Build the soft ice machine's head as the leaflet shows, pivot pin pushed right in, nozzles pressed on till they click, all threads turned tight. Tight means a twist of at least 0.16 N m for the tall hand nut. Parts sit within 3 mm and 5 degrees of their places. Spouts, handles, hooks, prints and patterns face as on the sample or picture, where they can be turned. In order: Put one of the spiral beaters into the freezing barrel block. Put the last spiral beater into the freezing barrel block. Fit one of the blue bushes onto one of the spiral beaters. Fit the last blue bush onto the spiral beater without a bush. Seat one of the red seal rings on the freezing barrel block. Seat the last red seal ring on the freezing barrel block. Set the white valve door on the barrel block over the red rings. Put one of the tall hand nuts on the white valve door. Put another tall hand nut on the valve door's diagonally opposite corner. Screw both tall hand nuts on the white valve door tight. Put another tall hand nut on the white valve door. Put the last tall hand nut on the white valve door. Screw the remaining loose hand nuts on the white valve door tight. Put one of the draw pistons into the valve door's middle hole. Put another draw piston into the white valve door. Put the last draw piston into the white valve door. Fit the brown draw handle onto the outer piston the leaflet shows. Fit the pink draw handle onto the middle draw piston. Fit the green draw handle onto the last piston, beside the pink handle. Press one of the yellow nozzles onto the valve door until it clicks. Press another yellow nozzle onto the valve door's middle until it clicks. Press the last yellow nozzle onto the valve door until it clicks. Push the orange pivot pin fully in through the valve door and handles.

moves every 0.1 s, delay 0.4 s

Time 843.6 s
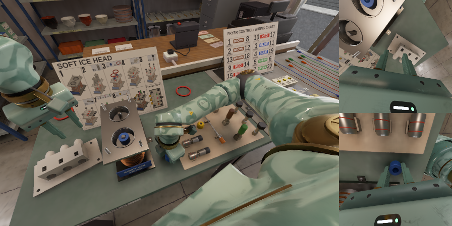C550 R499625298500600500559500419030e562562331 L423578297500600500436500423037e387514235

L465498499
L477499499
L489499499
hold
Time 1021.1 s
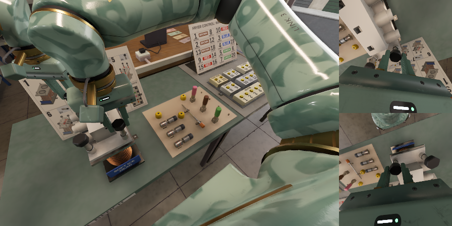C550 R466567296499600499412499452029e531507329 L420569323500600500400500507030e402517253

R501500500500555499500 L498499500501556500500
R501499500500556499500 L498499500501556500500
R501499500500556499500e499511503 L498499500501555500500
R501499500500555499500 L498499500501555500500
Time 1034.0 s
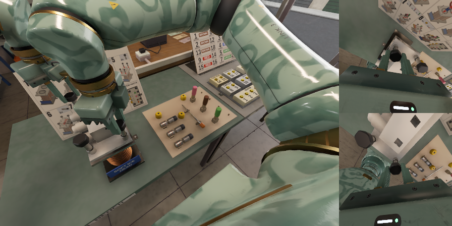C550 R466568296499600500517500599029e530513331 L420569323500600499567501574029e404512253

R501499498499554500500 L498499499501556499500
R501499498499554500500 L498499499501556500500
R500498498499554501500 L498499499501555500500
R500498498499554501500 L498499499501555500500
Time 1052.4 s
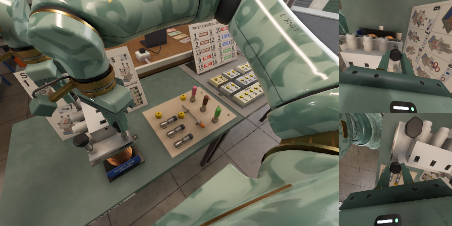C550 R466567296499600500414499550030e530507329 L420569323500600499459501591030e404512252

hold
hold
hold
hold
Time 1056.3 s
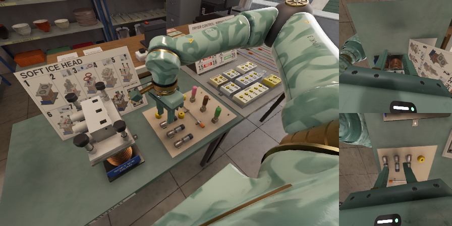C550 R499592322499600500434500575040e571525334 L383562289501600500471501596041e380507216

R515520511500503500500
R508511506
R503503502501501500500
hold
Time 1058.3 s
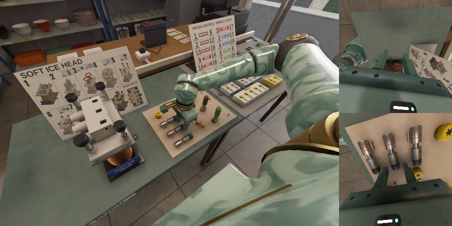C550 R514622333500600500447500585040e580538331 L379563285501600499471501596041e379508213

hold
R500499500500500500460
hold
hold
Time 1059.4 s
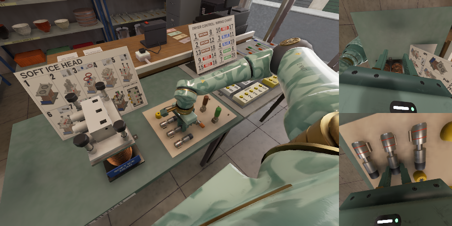C550 R514625333500600499447500585024e580540331 L379563285501600499471501596041e379508213

R464460496e471482509
R464460496
R465460495
R465460495501499500500
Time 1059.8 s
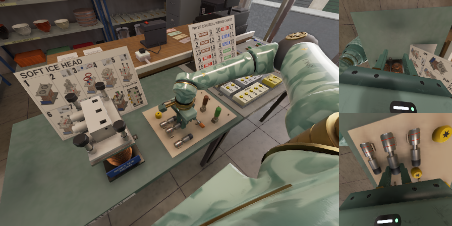C550 R510614332499600500447500585024e576533333 L379563285501600499471501596041e378508213

R464460495
R463461495
R461466495
R459473495
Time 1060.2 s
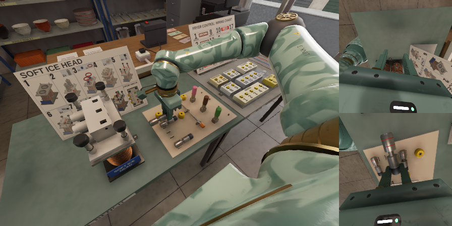C550 R496599331500600499447500585024e566527335 L379563285501600499471501596041e379508213

R467490496
R478505497
R489507499
hold
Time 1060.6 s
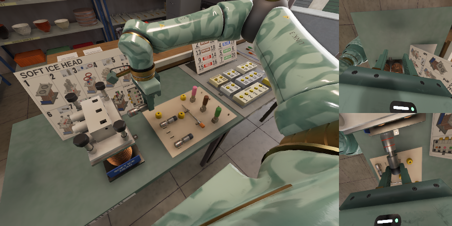C550 R479582329500600500446500584024e550518335 L379563285501600499471501596041e379508213

hold
hold
hold
hold
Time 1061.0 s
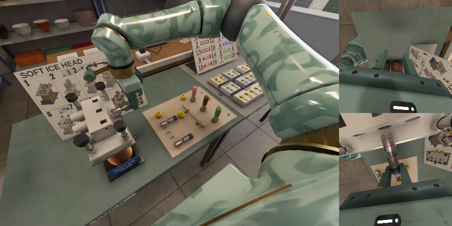C550 R468581327500600500446500584024e539517334 L379563285501600499471501596041e379508213

R501500500
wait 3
R500499498
R498500497
R496500496499500501500
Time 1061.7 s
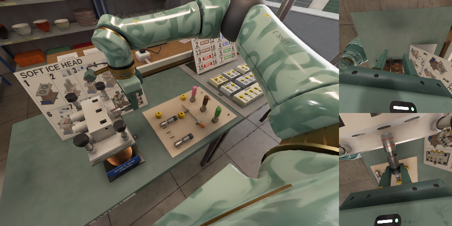C550 R468581328500600500446500584024e539518334 L379563285501600499471501596041e379508213

R496499496
R496499496
R496499496
R496500496
R495500496
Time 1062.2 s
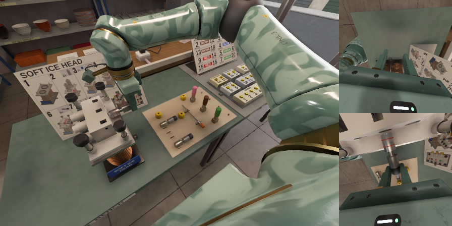C550 R467581326499600499446500584024e538518334 L379563285501600499471501596041e379508213

R494499495
R493499494
R492499494
R491499493
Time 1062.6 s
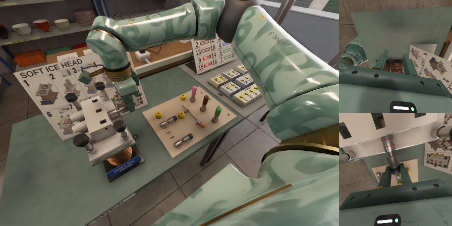C550 R465581325499600499446500584024e536518334 L379563285501600499471501596041e378508213

R491499493
R491499493
R492499493
R492499493
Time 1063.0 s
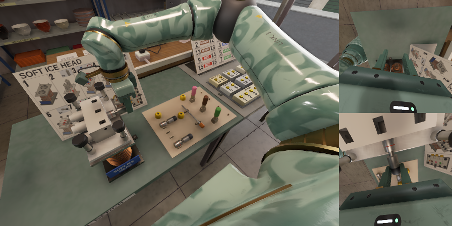C550 R463581324500600499446500584024e534518333 L379563285501600499471501596041e378508213

R491499493
R491499493
R491499493
R491499493
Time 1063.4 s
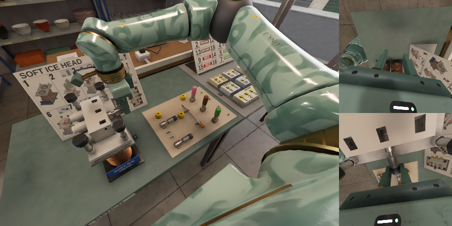C550 R461581323500600500446500584024e532518333 L379563285501600499471501596041e378508213

R491499493
R491499493
R491499493
R491499493
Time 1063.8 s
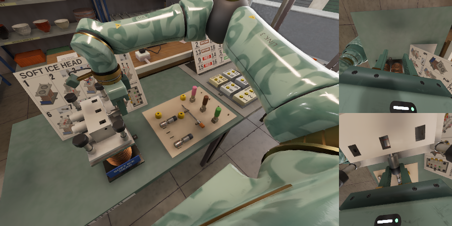C550 R459581321500600499446500584024e529518332 L379563285501600499471501596041e378508213

R491499493
R491499493
R492499493
R492499493
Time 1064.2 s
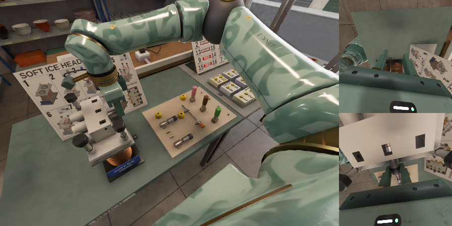C550 R457581320500600499446500584024e527518331 L379563285501600499471501596041e378508213

R491499493
R491499493
R491499493500499501500
R489499491
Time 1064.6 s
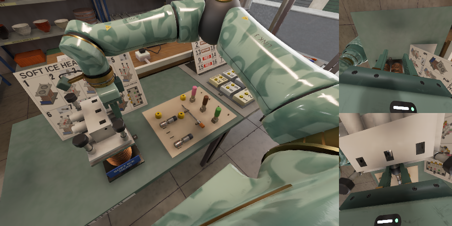C550 R455581319500600499446500584024e526518331 L379563285501600499471501596041e378508213

R487499490
R486499489
hold
hold
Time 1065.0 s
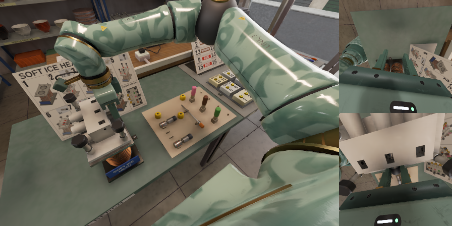C550 R453581318501600500446500584024e523518330 L379563285500600499471501596041e378508213

hold
hold
R493499493
R497499496499499503510
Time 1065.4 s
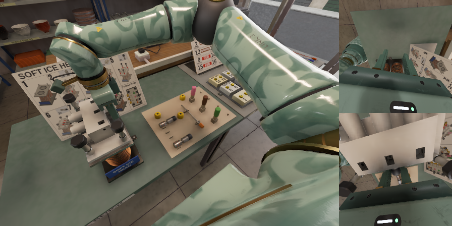C550 R453581318502600501447500585024e521518329 L379563285500600499471501596041e377508212

R498499497499499503508
hold
R502500501499500501500
R502498501
R503485502
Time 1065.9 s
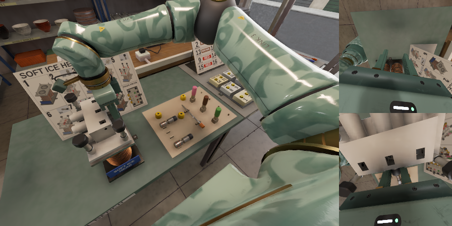C550 R453581318501600500446500584034e523518330 L379563285501600499471501596041e378508213

R508474504
R522479511500499500500
R535491519500498500509
R538509522500498501500
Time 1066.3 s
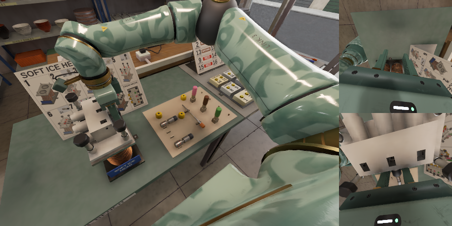C550 R454580318499600499446500584032e525517330 L379563285501600499471501596041e379508213

R536524520500498500500
R534532518499498500500
R533534518500498500500
R533534518500498500500
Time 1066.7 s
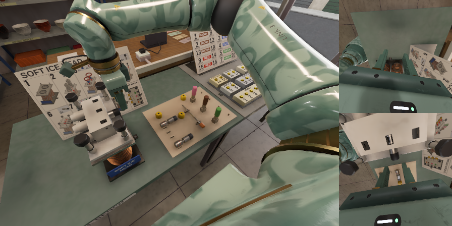C550 R465574324498600500444499583041e539514334 L379563285501600499471501596041e379508213

R532534518
R532535518500499500500
R532535518500498500500
R532534518500498501500
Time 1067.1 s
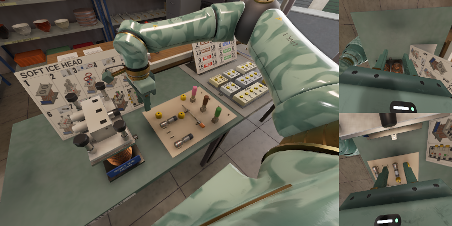C550 R478586332498600499442499581041e551521336 L379563285501600499471501596041e379508213

R531533517500498501500
R525527513
R516517509
R508508504
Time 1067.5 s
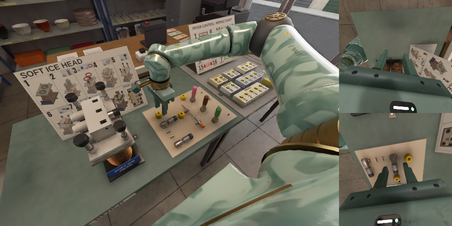C550 R494604341498600499439500580041e566531335 L379563285501600499471501596041e379508213

hold
R500499500
R500499500
R500499500500499500500
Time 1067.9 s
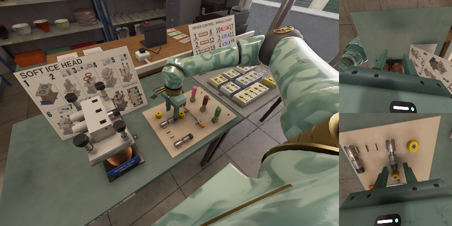C550 R504615346497600498438500579041e572535334 L379563285501600499471501596041e379508213

hold
R502504499501503499500
R506511498501508498500
R506516498501508498500
R504518499
